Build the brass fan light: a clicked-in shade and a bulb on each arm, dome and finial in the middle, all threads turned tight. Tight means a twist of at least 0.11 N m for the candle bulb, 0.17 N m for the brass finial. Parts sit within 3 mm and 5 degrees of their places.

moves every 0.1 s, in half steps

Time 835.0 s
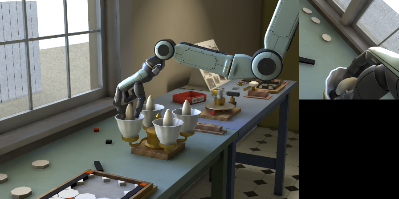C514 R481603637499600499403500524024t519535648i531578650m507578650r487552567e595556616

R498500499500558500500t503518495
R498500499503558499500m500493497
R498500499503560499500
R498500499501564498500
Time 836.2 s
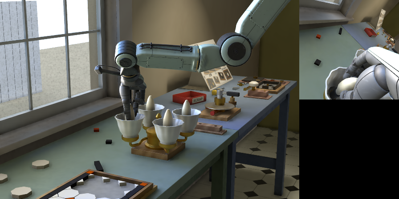C514 R481603637498600500526500597024t519535649i531578650m508578649r487552567e566542608

R500500500499568497500
R500500500499560497500
R500500500498554499500t503521494i499489497
R500500500498538499500m500491497
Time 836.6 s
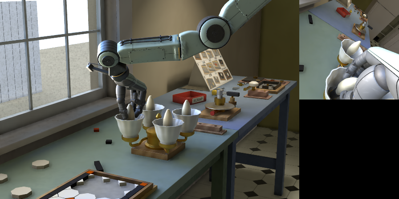C514 R481603637499600500565500576024t519535649i531578650m508578649r487552567e550529609

hold
Rm500492497
Rt502520494
Rt502518495i498490497m500493497
Rt501508498i499496499m500497499
R500500500500498500500t500499500i500501500m499500500
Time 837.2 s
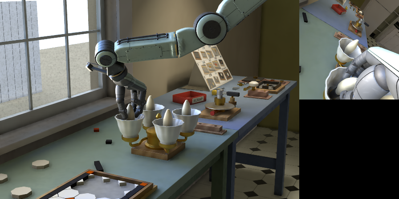C514 R481603637500600500567500574025t519534649i531578650m508579649r487552567e547526610

Rm500501500
R500500500500498500500
R500500500500494500500t500499500i500501500m500501500
R500500500500488500500i500502500m500502500
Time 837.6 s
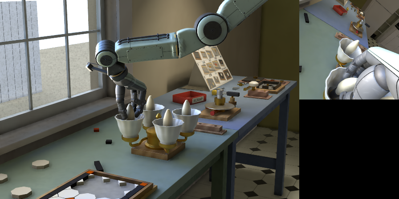C514 R481603637500600500565500576028t519532649i532580650m508580650r487552567e548527610

R501500498500474500500t500496500i500505500m500505500
R501500498500454500500i500504500m500504500
R501500498500442500500m500502500r500498505
R503500499500434500500m500499500r500498506
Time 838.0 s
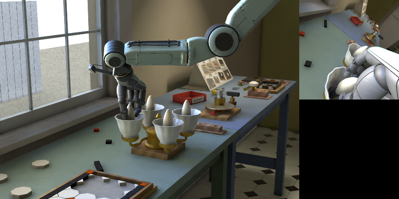C514 R481603636500600500544500590036t519529649i532584650m508584650r487551567e558537608

R502500501502428501500i499500500r500499507
R500502500501424503500r500499507
R500502500499422502500r500499506
R502500501500422500500
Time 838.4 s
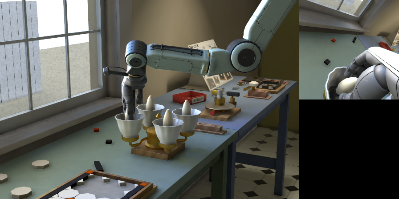C514 R481603636500600499483501598036t519529649i531584650m508583650r487549578e576549609

R502500501502424501500
R500500500501426503500m500501500r500500501
R502500501499432502500
R500502500499436502500
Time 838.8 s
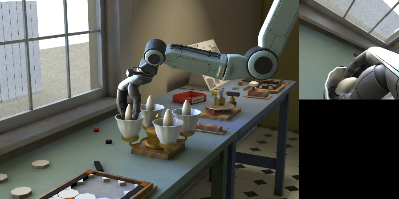C514 R481603636501600501433500574036t519529649i531584650m508584650r487548580e590554612

R499502502499438502500
R499500502499438502500
R499500502499440502500
R499500502499442502500
